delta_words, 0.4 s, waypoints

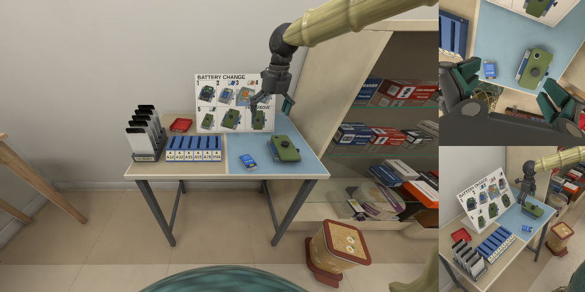R 192 272 540, 1 100 1, 100 -1 4, 112. Base. Camera 468, 0 63 78, 100 0 0

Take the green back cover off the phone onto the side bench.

R right 98 down 20 near 10 tipnear 1 cw 2 tipleft 1 B500500500
